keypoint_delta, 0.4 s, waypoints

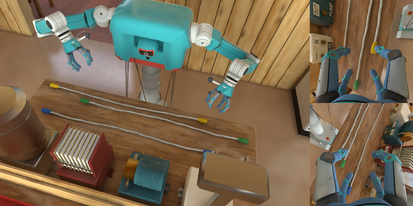R -302 737 802, 46 81 -38, -51 -11 -85, 75, tips 0 -49 123, 40 0 123, 0 40 123, -40 0 123. L 338 874 684, -39 82 -43, -58 14 80, 76, tips 0 49 124, 41 0 124, 0 -41 124, -41 0 124. Base. Camera 1011, 4 78 62, 100 -5 0

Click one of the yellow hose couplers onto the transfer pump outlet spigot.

R475540528439521467449524534t500516498i478500495m500478495r522500495 L455495501548519490523517526t500489499i486500498m500514498r514500498 B500500500
